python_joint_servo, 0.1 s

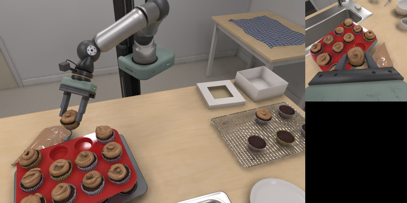R joints 24 50 -64 81 75 37 137, 393 -656 189, 30 -65 -70, -91 -42 0, 54. Torso joints 518. Base. Camera 964 -832 689, -55 54 -64, 70 71 -1
arm.servo_j([0.421, 0.867, -1.119, 1.419, 1.304, 0.654, 2.397])
arm.gripper.move(0.054)
torso.move(0.518)
base.move(0.000, 0.000, 0.000)

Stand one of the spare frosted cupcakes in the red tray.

arm.servo_j([0.550, 0.969, -1.090, 1.210, 1.289, 0.707, 2.490])
